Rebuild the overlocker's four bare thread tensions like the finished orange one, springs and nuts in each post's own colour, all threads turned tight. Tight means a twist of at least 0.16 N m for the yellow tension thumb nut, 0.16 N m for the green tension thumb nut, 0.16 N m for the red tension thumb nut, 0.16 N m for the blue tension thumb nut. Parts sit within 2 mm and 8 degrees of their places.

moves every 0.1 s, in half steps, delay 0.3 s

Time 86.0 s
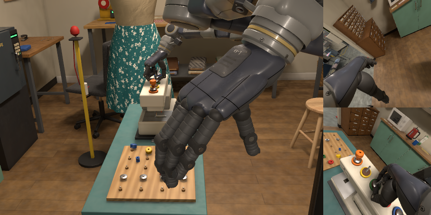C523 R488611592505599488406500465011t517528606i518564608m506545564r490543557l478542551e578555576 L512550334500600500595500531096t515512623i521394624m504394625r487393622l472396602e513512407

R502486500t500498499i500502500
R502474500t500496500i500504500
R503462495t499492500i499510500m500499504r500500502l500498502
R505450486t499494500i499508499m500498507r500500504l501497503
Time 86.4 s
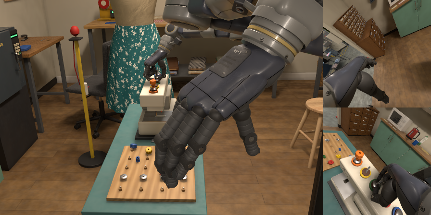C523 R488609592505599488406500465013t517527606i518565608m506545564r490543557l478542551e578554576 L512550334500600500595500531096t515512623i521394624m504394625r487393622l472396602e513512407

R510444473m500499507r500499503l500498505
R518460440m500500506r500497504e536486505
R525482411r500498504l500500502e548498500
R527494396r500498503l501500502e547506496
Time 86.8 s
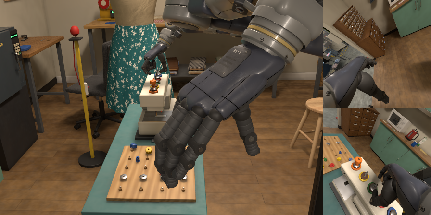C523 R489600589505599488406500465024t516520606i517574608m506543570r490542560l479539554e581551577 L512550334500600500595500531096t515512623i521394624m504394625r487393622l472396602e513512407

R525498395m500500501r500500502e540508494
R525504397498498500500r500500502l501500502e532508494
R526510399l500500502e527510493
R526518399e521512493
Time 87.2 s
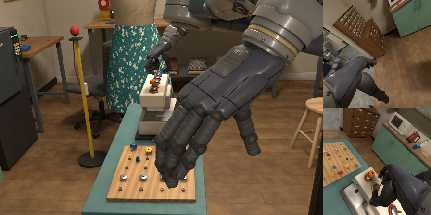C523 R494598565505599489406500465024t516520606i517574607m506544574r490540564l479539558e592551577 L512550334500600500595500531096t515512623i521394624m504394625r487393622l472396602e513512407

R526528400e515516492
R525538405500498500500e508520492
R524544407e502526491
R523552412e499530490
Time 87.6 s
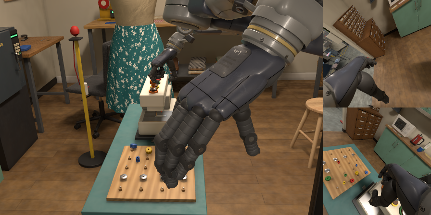C523 R499602546505599488407500464024t516520606i517574607m506544574r490540566l479539559e597553575 L512551334500600500595500531096t515512623i521394624m504394625r487393622l472396602e513512407

R522558416
R521562418500498500500
R521566420
R520568425
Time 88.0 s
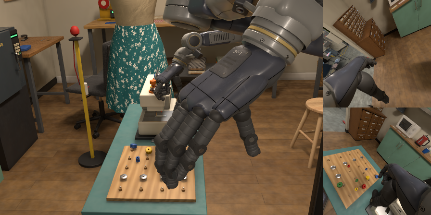C523 R504614527505599488407500463024t516520606i517574607m506544574r490540566l479539559e597560573 L512550334500600500595500531096t515512623i521394624m504394625r487393622l472396602e513512407

R519570427e485536481
R519574429e481534480
R519574429500498500500e478538479
R517574430e475540475
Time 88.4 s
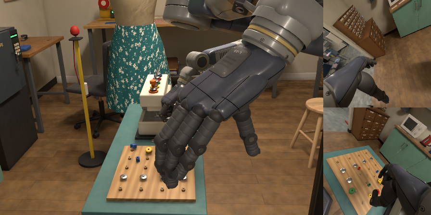C523 R508631508505599488407501463024t516520606i517574607m506544574r490540566l479539559e595570568 L512550334500600500595500531096t515512623i521394624m504394625r487393622l472396602e513512407

R517574436e480542470
R515570453e492540467
R509560471500500502500e492526477
R505544486e487510491
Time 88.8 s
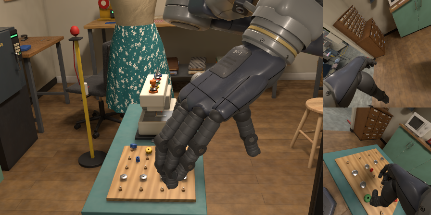C523 R511646495506599488408501462024t516520606i517574607m506544574r490540566l479539559e590579562 L512550334500600500595500531096t515512623i521394624m504394625r487393622l472396602e513512407

R503530497e487502499
R502514501e492500502
Re496500501
hold
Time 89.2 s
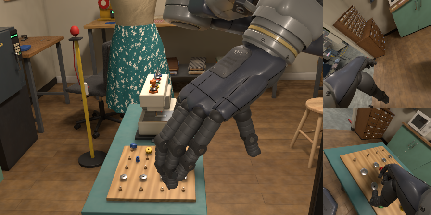C523 R512656491505599488408500462024t516520606i517574607m506544574r490540566l479539559e588582559 L512551333500600500595500531096t515512623i521394624m504394625r487393622l472396602e513512407

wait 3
R500500502
R500502502
hold
hold
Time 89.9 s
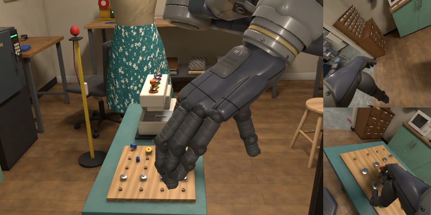C523 R512657491505599488408500462024t516520606i517574607m506544574r490540566l479539559e588582559 L512550333500600500595500531096t515512623i521394624m504394625r487393622l472396602e513512407

hold
R502508500t500505500i500495500
R502516500
Rt501504500i501495500
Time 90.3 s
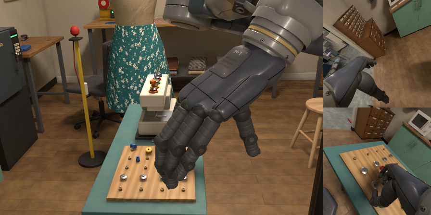C523 R512657492505599488408500462024t516520606i517574607m506544574r490540566l479539559e588582559 L512550333500600500595500531096t515512623i521394624m504394625r487393622l472396602e513512407

R502502500t501502500i501495500
Ri500495500
Rt500502500i500495500
Rt500503500i500495500
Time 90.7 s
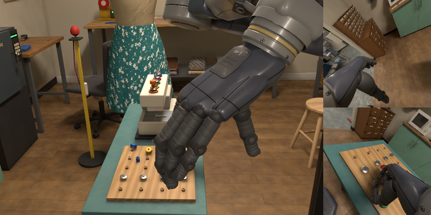C523 R512659492505599488408500462015t517525606i518567607m506544574r490540566l479539559e588583559 L512551333500600500595500531096t515512623i521394624m504394625r487393622l472396602e513512407

Rt500504500i500495500
Rt500504500i500495500
Rt500502498i501497498
R502496500t500506497i501494497m500500497r500501498l501501498
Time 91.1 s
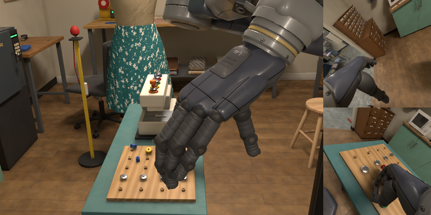C523 R512659492505599488408500462011t517527607i518563608m506544574r490540566l479539559e588583559 L512550333500600500595500531096t515512623i521394624m504394625r487393622l472396602e513512407

R502490500t501509496i502491495r500500497
R502478500m500500497r500500497l501500497
R502468501t501510496i502489495m500500497r500500497l500500498
R499452511t500510495m500500497r500500497l500500498
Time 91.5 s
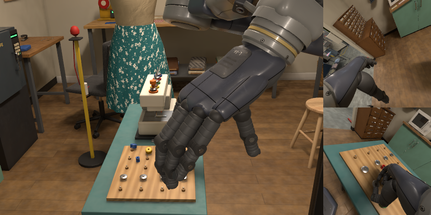C523 R512658492505599488408500462010t518528607i518563608m506544571r490540564l479540557e588582559 L512551333500600500595500531096t515512623i521394624m504394625r487393622l472396602e513512407

R494438524m500500497r500500497l500500498
R490432542
R484428560m500500497r500501497l500501498
R482428568
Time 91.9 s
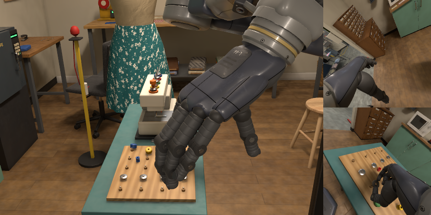C523 R511648494505599488408500462010t518528607i518563609m506544568r490540560l479540555e587577563 L512551333500600500595500531096t515512623i521394624m504394625r487393622l472396602e513512407

R480428569m500500497l500501498
R481430571r499501498l500501498
R481432571e481386532
R481434571m500501499r500501499e489390521
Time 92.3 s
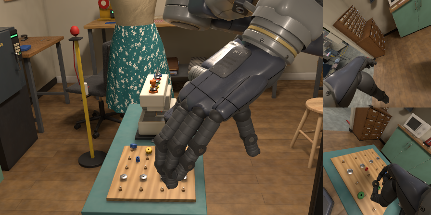C523 R507633508505599488408500462010t518528607i518563609m506544565r490541558l478541553e584558575 L512550334500600500595500531096t515512623i521394624m504394625r487393622l472396602e513512407

R479434573e501404512
R480434575m500501499r500502499e517438504
R480436575e531474500
R480440575e529494499
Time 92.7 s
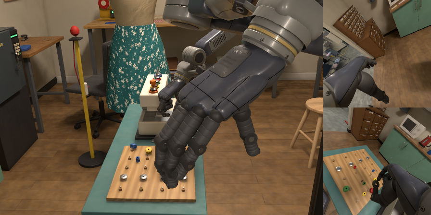C523 R503618524505599489408500462010t518528607i518563609m506545563r490542556l478541551e583535580 L512550334500600500595500531096t515512623i521394624m504394625r487393622l472396602e513512407

R479444580e520500499
R477448582e512506499
R478454584e502508500
R477464588e490508501
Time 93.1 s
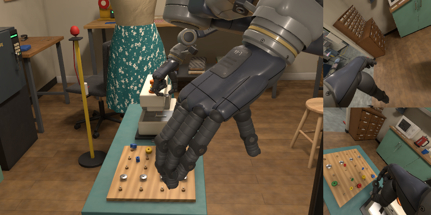C523 R498605542505599488408500462011t518528607i518563609m506545563r490543556l478542551e590531580 L512550334500600500595500531096t515512623i521394624m504394625r487393622l472396602e513512407

R474474591500498500500e478510502
R472486594e471516501
R474498591500500500500e465518501
R481510571 Le500496502
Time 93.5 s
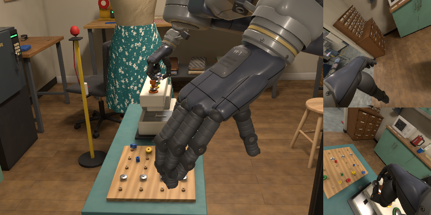C523 R492597561505599488408500461011t518528607i518563609m506545563r490543556l478542551e589533580 L512551334500600500595500531096t515512623i521394624m504394625r487393622l472396602e513512407

R488516549
R496518524
R501516506
R502508500
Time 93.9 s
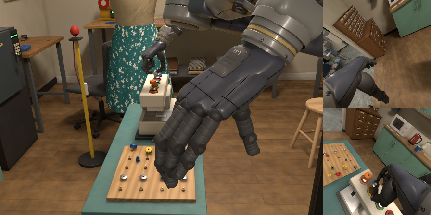C523 R487598578505599487408500461011t518528607i518563609m506545563r490543556l478542551e582536580 L512550334500600500595500531096t515512623i521394624m504394625r487393622l472396602e513511407

hold
hold
hold
hold
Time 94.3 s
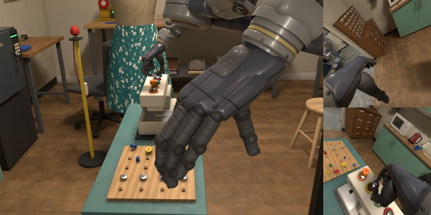C523 R487601579505599488408500461011t518528607i518563609m506545563r490543556l478542551e581538580 L512550334500600500595500531096t515512623i521394624m504394625r487393622l472396602e513511407

R503498497
R503496495
R503496495
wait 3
R502498500
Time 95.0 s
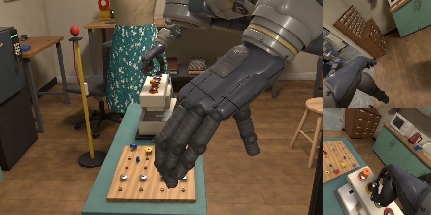C523 R487601578505599488408500461011t518528607i518563609m506545563r490543556l478542551e582538580 L512550334500600500595500531096t515512623i521394624m504394625r487393622l472396602e513511407

R502500501
R502504501
R502508500
R501510498
R501510498
R503510497
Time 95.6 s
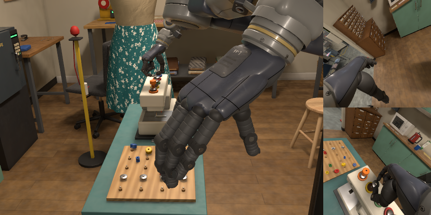C523 R487602579505599488408500461011t518528607i518563609m506545563r490543556l478542551e581539580 L512550334500600500595500531096t515512623i521394624m504394625r487393622l472396602e513511407

R503510497
R502510500
R502508500
R501508498
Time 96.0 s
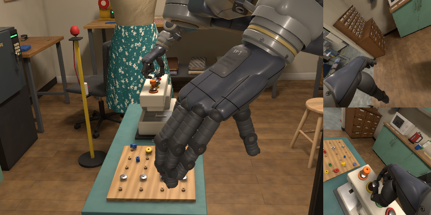C523 R487605579505599488408500461011t518528607i518563609m506545563r490543556l478542551e581541579 L512550334500600500595500531096t515512623i521394624m504394625r487393622l472396602e513511407

R503510497
R503510497
R502508500
R501508498
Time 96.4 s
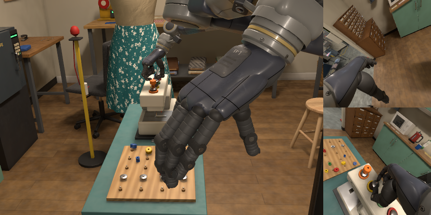C523 R487607579505599488408500461011t518528607i518563609m506545563r490543556l478542551e581542579 L512550334500600500595500531096t515512623i521394624m504394625r487393622l472396602e513511407

R501510498
R501510498
R501506498t499509496i502488494
hold
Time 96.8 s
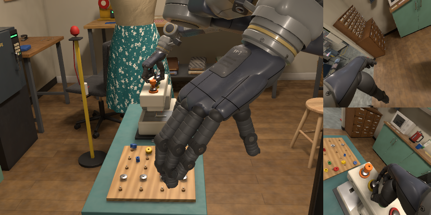C523 R487610579505599488408500461011t518528607i518563609m506545563r490543556l478542551e580544579 L512550334500600500595500531096t515512623i521394624m504394625r487393622l472396602e513511407

hold
R504496499t500508496i502490494
R504494499t500503498i501496498
R502490500t500499500i500501500
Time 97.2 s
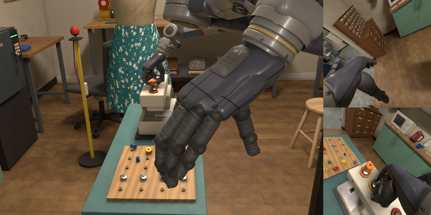C523 R487611579505599488408500461011t517528608i518563609m506545563r490543556l478542551e580544579 L512550334500600500595500531096t515512623i521394624m504394625r487393622l472396602e513511407

R502486500t500498500i500502500
R501476498t499496500i499503500e499484502
R503464495t499492501i499510500m500499504r500499502l500499502e499476504
R503450489t499493499i499509499m500499506r500498506l500499503e505466505
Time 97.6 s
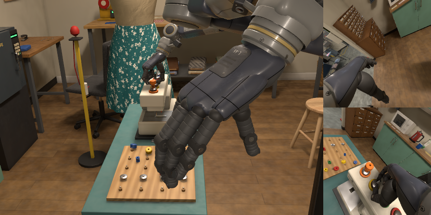C523 R487610579505599488408500461011t517528607i518563609m506545563r490543556l478542551e581544579 L512550334500600500595500531096t515512623i521394624m504394625r487393622l472396602e513511407

R504444476m500500506r500499504l501497504
R507462445500502500500t500499499m500500506r500497504l501499505
R509488413m500499505r500498504
R510512401500504500500m500499504l500500503e513484501
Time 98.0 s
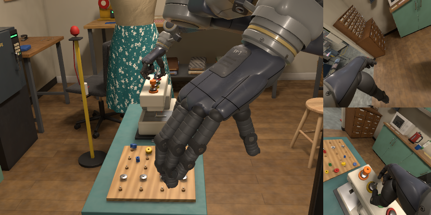C523 R487600577505599488408500461024t516520607i517573608m506544568r490541560l478540554e582537580 L512550334500600500595500531096t515512623i521394624m504394625r487393622l472396602e513511407

R508526403500506500500r500500502e498486500
R509536407500506500500r500500502l500500502e490488501
R509542407500506500500e482490501
R510546409500506500500r500501501e469490500
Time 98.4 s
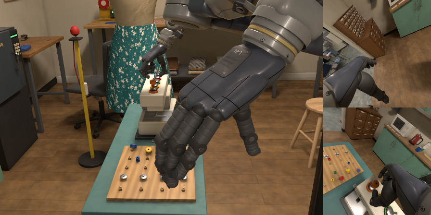C523 R488600560505599488407500464024t516520607i516574608m506543573r490539564l479539558e585534580 L512550334500600500595500531096t515512623i521394624m504394625r487393622l472396602e513511407

R508546411500506500500r500501501e454482499
R509548413500508500500e439478495
R509548413500508502500
R509548413498508500500
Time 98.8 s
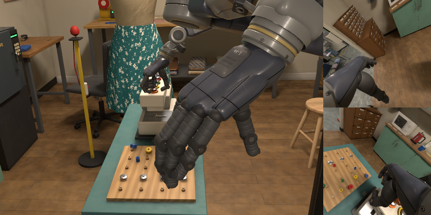C523 R490610540505599488405501468024t516520607i516574608m506543574r490540566l478539560e578530580 L512550334500600500595500531096t515512623i521394624m504394625r487393622l472396602e513511407

R509548413498508500500
R508550418500508502500
R507550420500508502500
R508550416500508502500
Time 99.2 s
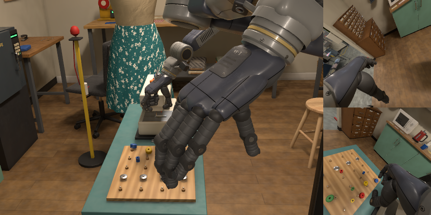C523 R491621521504599487404501473024t516520607i516574608m506543574r490540566l478539560e568538578 L512551333500600500595500531096t515512623i521394624m504394625r487393622l472396602e513511407

R508552416502508501500
R508552416502506500500
R508554416500506500500
R506556418500506502500
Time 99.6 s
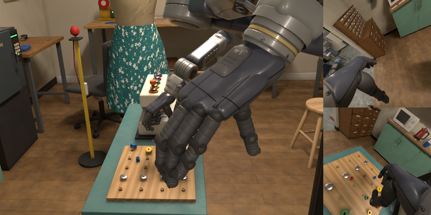C523 R493632502503599487402500479024t516520607i516574608m506543574r490540566l478539560e567565570 L512550334500600500595500531096t515512623i521394624m504394625r487393622l472396602e513511407

R507558422500504502500e489568433
R508556442e493548446
R507552463500502500500e500536459
R504542483e504524474
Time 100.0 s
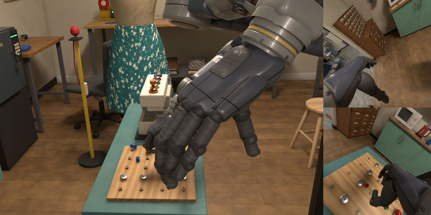C523 R493645484502599487401500483024t516520607i516574608m506543574r490540566l478539560e565582556 L512550333500600500595500531096t515512623i521394624m504394625r487393622l472396602e513511407

R501528496e503512487
R500514502e503504495
R502504501e500502498
hold
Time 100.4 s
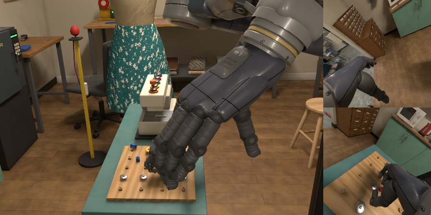C523 R494655477503599487401500484024t516520607i516574608m506543574r490540566l478539560e565588550 L512551333500600500595500531096t515512623i521394624m504394625r487393622l472396602e513511407

hold
hold
hold
R500500502
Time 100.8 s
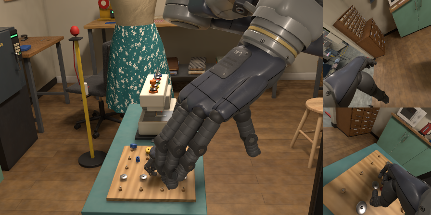C523 R494657477502599487401500484024t516520607i516574608m506543574r490540566l478539560e566588550 L512551333500600500595500531096t515512623i521394624m504394625r487393622l472396602e513511407

hold
R500500502
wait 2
R502508501t500504500i500497500
R502516501t501506500i501495500
Ri501495500
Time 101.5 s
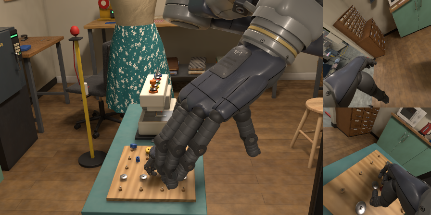C523 R494657477502599487401500484024t516520607i516574608m506543574r490540566l478539560e565588550 L512551333500600500595500531096t515512623i521394624m504394625r487393622l472396602e513511407

R502502500i501495500
Ri500495500
Rt500501500i500495500
Rt500502500i500495500
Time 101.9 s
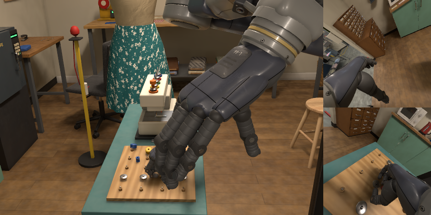C523 R494659477502599487401500484016t517525607i517569608m506543574r490540566l478539560e566589549 L512551333500600500595500531096t515512623i521394624m504394625r487393622l472396602e513511407

Rt500503500i501495500
Rt500504500i501495500
Rt500502499i500498499
R502496501t501506497i501495497m500500498r500500497l501500498
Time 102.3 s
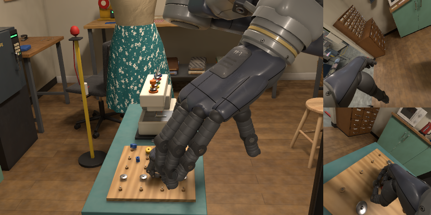C523 R494659477502599487401500484011t517527607i518563608m506543574r490540566l478539560e566589549 L512551333500600500595500531096t515512623i521394624m504394625r487393622l472396602e513511407

R502490501t501509495i501491495m500500497
R502478500i502491495m500500497r500500497l501500497
R502466501t501510496i502489495m500500497r500500497
R501452514m500500497r500500497l500500497
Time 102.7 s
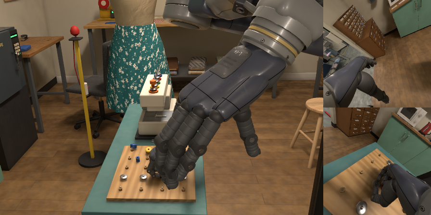C523 R494658477502599487401500484010t518528607i518563608m506543573r490540565l479539559e566588550 L512551333500600500595500531096t515512623i521394624m504394625r487393622l472396602e513511407

R500440531500502500500m500500497r500500497
R501430551500504500500m500500497r500500497l500500498
R501428568500504500500i502489494m500500497r500501497l500501498e508442558
R499430579500506500500e513434561
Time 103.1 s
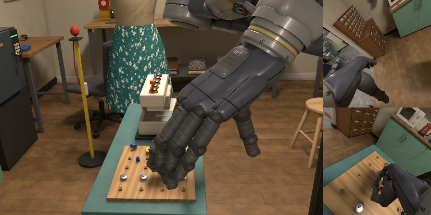C523 R494648481502599487401500485010t518528608i518563609m506543568r490540560l479539555e566584554 L512551333500600500595500531096t515512623i521394624m504394625r487393622l472396602e513511407

R500432581500506500500m500500497r499501498l500501498
R500434582500506500500
R500434582500506500500
R498434583500508500500m500502499r500501499l500501499
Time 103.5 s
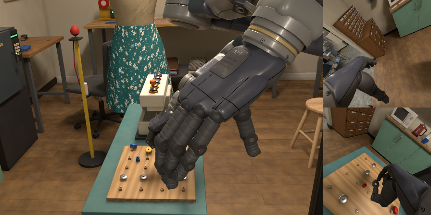C523 R494633497501599487401500489010t518528608i518563608m506543565r490541558l479541553e570571567 L512551334500600500595500531096t515512623i521394624m504394625r487393622l472396602e513511407

R498436583500508498500e528418536
R499438585500508498500e528416530
R499440585500510500500r500502499e535420524
R499444587500510500500
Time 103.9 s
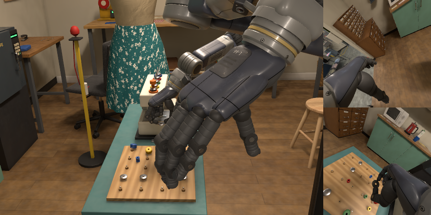C523 R493620513500599487400499494010t518528608i518563608m506545563r490541556l478541552e578555576 L512550334500600500595500531096t515512623i521394624m504394625r487393622l472396602e513511407

R498446591500508500500
R499450593500508500500
R499454595500510500500
R499460595500510500500
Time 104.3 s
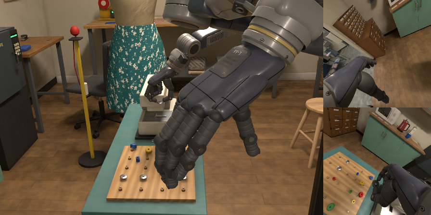C523 R493606535500599487400500501011t518528608i518563608m506545563r490543555l478542551e586538580 L512550334500600500595500531096t515512623i521394624m504394625r487393622l472396602e513511407

R500464597500510500500e524478498
R498470599500510500500e520486499
R499476601500508500500e514500499
R499482603500508500500e508508500
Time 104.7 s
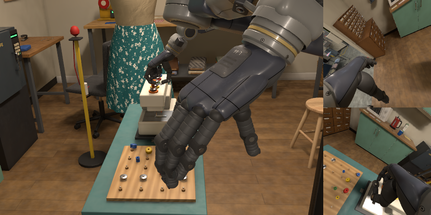C523 R492598553499599487400500508011t518528608i518563608m506545563r490543555l478542551e594531579 L512550334500600500595500531096t515512623i521394624m504394625r487393622l472396602e513511407

R499488603500508500500e502516500
R499492603502508500500e490522501
R499498603502508500500e486518501
R499502603502508500500e478520502
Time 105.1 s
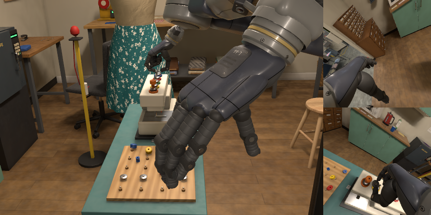C523 R492594576498599487401500514011t518528608i518563608m506545563r490543555l478542551e596532579 L512551334500600500595500531096t515512623i521394624m504394625r487393622l472396602e513512407

R499500603500506500500e469520502
R497502602500506502500e459516502
R498512598502506501500e453518502
R500520572502504500500
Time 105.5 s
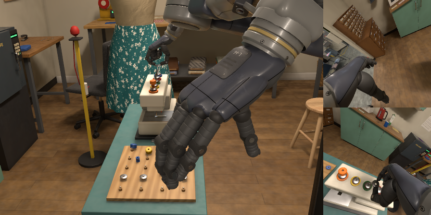C523 R491593599498599487402500520011t518528608i518563608m506545563r490543555l478542551e591537579 L512550334500600500595500531096t515512623i521394624m504394625r487393622l472396602e513511407

R501528543
R502526518
R503518505
R504508499
